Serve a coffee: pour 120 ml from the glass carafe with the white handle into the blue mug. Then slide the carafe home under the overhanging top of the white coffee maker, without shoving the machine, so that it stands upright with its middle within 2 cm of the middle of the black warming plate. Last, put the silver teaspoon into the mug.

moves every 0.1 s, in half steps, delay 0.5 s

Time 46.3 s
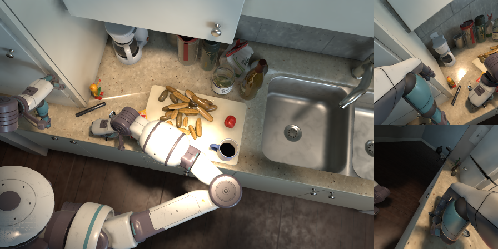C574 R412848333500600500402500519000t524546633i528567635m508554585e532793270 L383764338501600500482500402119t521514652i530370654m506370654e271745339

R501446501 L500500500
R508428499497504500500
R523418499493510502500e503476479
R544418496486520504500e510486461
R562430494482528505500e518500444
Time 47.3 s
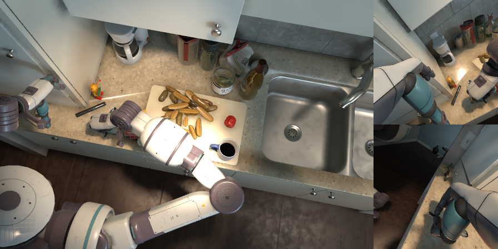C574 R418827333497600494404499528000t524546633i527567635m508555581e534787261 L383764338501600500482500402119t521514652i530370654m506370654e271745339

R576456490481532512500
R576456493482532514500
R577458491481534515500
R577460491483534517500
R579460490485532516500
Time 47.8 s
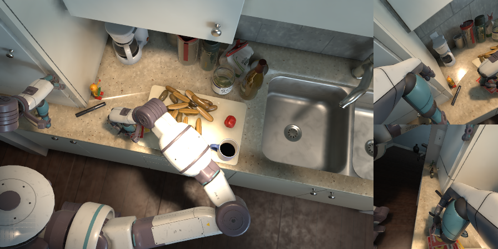C574 R437815330484596478417499556000t524546633i527567635m508555581e538790243 L383764338501600500482500402119t521514652i530370654m506370654e271745339

R580464488487532518500
R580472488486532519500
R583480488487532521500
R587484489490532520500
R590486486491532522500
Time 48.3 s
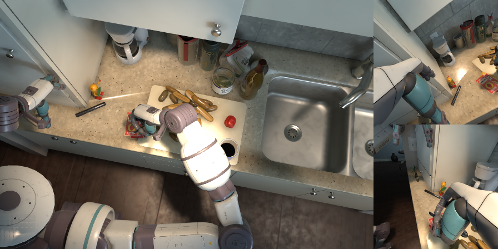C574 R456803327463588471437499578000t524546633i527567635m508555581e540796227 L383764338501600500482500402119t521514652i530370654m506370654e271745339

R588488485491532522500e492532440
R588488485494532522500e489526437 Le499498499
R586488485494532522500
R587490484496534523500
R586486485499534523500
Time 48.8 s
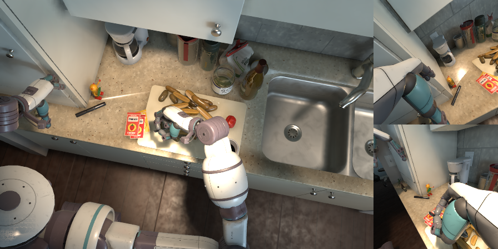C574 R477796324440576476462499593000t524546633i527567635m508555581e539804211 L383764338501600500482500402119t521514652i530370654m506370654e271745339

R587488484499532523500
R587490484501532523500
R591492482501532523500e481520449
R594494482503530521500
R593502483501524517500
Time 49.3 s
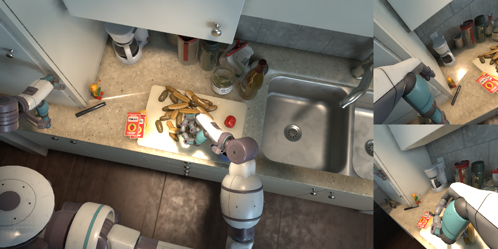C574 R499793321421561494492499600000t524546633i527567635m508555581e536812195 L383764338501600500482500402119t521514652i530370654m506370654e271745339

R581508487502516510500
R558510492502508504500
R535510497
hold
R503500500
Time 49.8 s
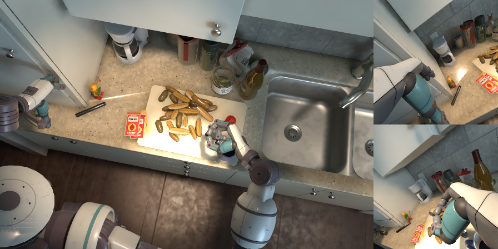C574 R522790318412544517519499598000t524546633i527567635m508555581e532817184 L383764338501600500482500402119t521514652i530370654m506370654e271745339

hold
R500500500
R500502500
R499510501
R499520504499500501500e498494493
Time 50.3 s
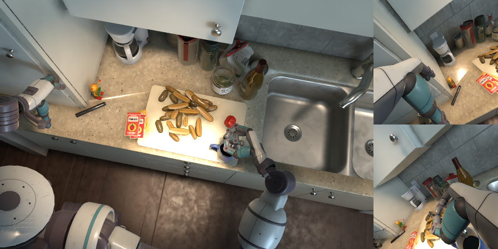C574 R533791316411541522524500597000t524546633i527567635m508555581e532818184 L383764338501600500482500402119t521514652i530370654m506370654e271745339

R499538504
R499554504
R499562501500502500500
R500564500
R501562499
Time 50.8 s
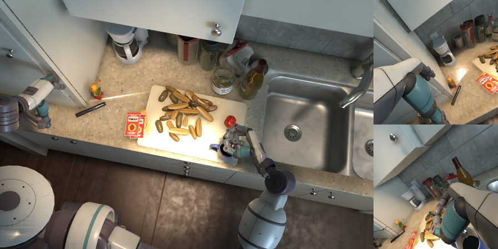C574 R533793316412541522524499597000t524546633i527567635m508555581e532818184 L383764338501600500482500402119t521514652i530370654m506370654e271745339

R500556500
R500546500e495502490
R500536500e497496492
R500524500
R500516500
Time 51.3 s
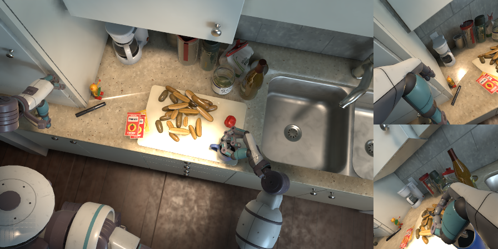C574 R532807317411540523525500597000t524546633i527567635m508555581e530820180 L383764338501600500482500402119t521514652i530370654m506370654e271745339

hold
R500502500
hold
hold
hold
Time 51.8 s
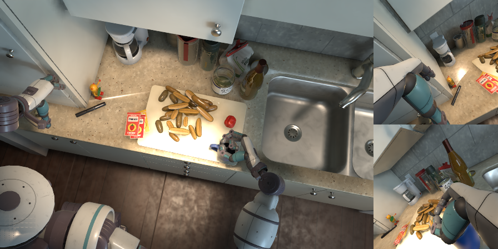C574 R532817317411540523525500597000t524546633i527567635m508555581e529821178 L383764338501600500482500402119t521514652i530370654m506370654e271745339

Rt500501500i500499500
Rt500499500i500501500
hold
Rt500498500i500502500
Rt500498500
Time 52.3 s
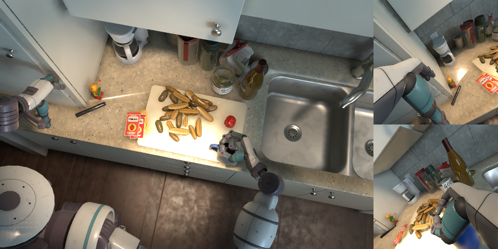C574 R532817317411541523525500597000t524546633i527567635m508555581e529821178 L383764338501600500482500402119t521514652i530370654m506370654e271745339

Rt500496500i499505500m500500502
Rt500493500i499508500m500499506
Rt500493500i499509500m500500507
Rt500496500m500500507
Rm500500506
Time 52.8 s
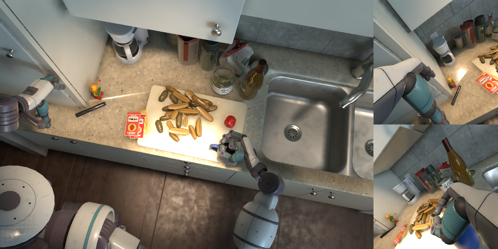C574 R532817317411541523525500597000t524545633i527569636m508555581e529821178 L383764338501600500482500402119t521514652i530370654m506370654e271745339

hold
R503498500t500499500
R510494498t500496500i499504499m500500501
R521484495t501499500i500501499
R542468489500498500500t500496500i499504500
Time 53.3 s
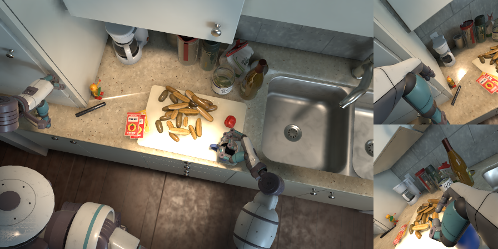C574 R532817317411541523525500597009t524538633i526579636m508555589e529821178 L383764338501600500482500402119t521514652i530370654m506370654e271745339

R559452485t500494500i499506500
R568438483t500490502i499509500
R570430485t500490502i499510502
R564430485i499507502e516476536
R554436487e513474530
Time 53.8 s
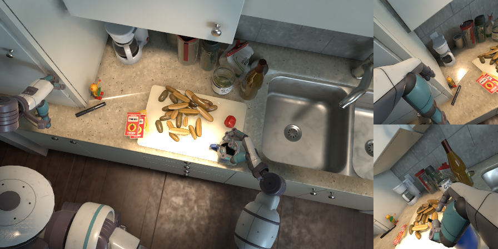C574 R535815316411541523525500597012t524535633i526581635m508554593e530820180 L383764338501600500482500402119t521514652i530370654m506370654e271745339

R538454491
R524472494
hold
R503496500
hold
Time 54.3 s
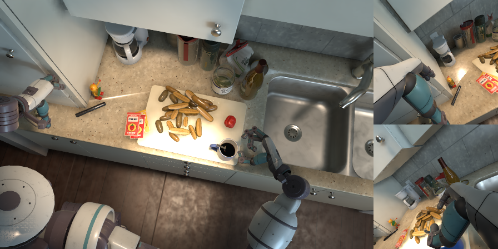C574 R552798312411540522524500597029t524524635i524593637m508554593e534816188 L383764338501600500482500402119t521514652i530370654m506370654e271745339

hold
hold
hold
hold
hold
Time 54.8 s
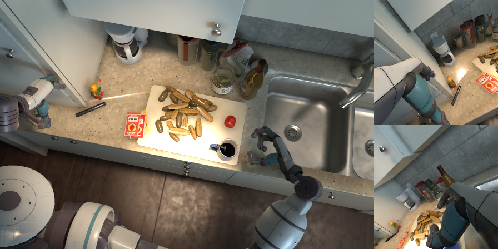C574 R557793311411541522524500597030t524523635i524593637m508554593e534814190 L383764338501600500482500402119t521514652i530370654m506370654e271745339

hold
hold
hold
hold
hold
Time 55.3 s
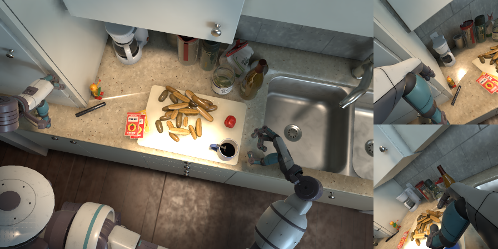C574 R557793311411541522524500597030t524523635i524593637m508554593e534814190 L383764338501600500482500402119t521514652i530370654m506370654e271745339

hold
hold
hold
hold
hold
